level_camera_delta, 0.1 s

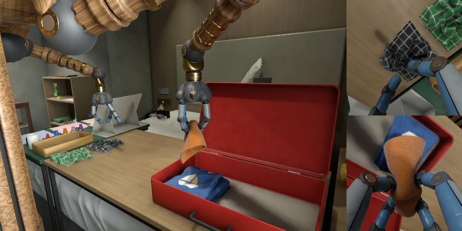R 71 243 802, 0 100 0, -63 0 77, 28, tips 0 -23 179, 28 0 180, 3 24 178, -26 0 178. L -435 323 1303, -1 100 0, -61 0 -79, 26, tips 0 23 179, 146 0 157, 0 -23 179, -146 0 157. Base. Camera 502, -1 23 97, 100 4 0

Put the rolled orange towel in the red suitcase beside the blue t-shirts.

R526500478500509500497t500502499i495500497m497498499r504500498 L500500500500500500501t500500500i500500500m500500500r500500500 B500500500
